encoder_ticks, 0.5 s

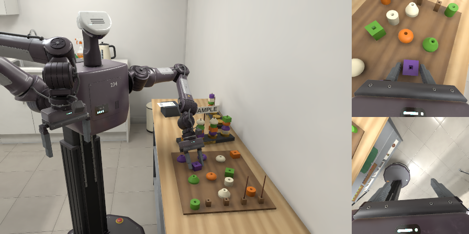R joints 9 137 19 129 -74 53 141, 331 -294 318, 0 0 -100, 0 -100 0, 110. L joints 57 86 -85 129 -31 -23 -90, 433 251 26, 52 -25 -82, -43 -90 0, 51. Torso joints 729. Base. Camera 993 -640 702, -57 73 -38, 78 62 3
2154,3609,2264,3514,1206,2649,3655,110,2698,3031,1077,3517,1692,1784,1022,51,729,0,0,2048

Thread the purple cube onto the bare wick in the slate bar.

2154,3609,2264,3514,1206,2649,3655,110,2697,3032,1077,3517,1694,1783,1020,2,729,0,0,2048
